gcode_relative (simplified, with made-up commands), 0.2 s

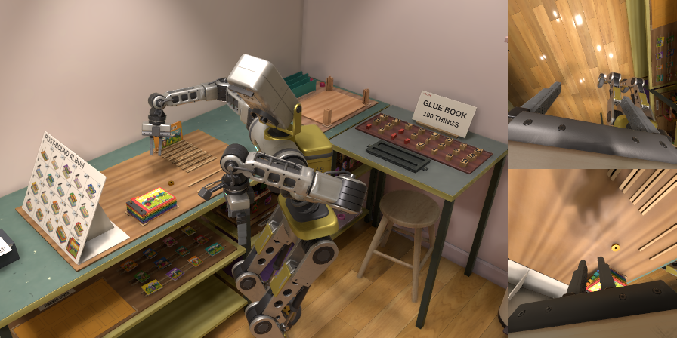R 437 -408 135, 16 24 -96, -98 16 -12, 20. L 272 378 329, 0 0 -100, 0 -100 0, 110. Base. Camera 483 1423 1185, -20 -82 -54, -97 25 -1

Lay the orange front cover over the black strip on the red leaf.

T1 G91 G1 X-16.9 Y-42.0 Z6.2 A2.7 B-0.2 C-6.0 S20.4
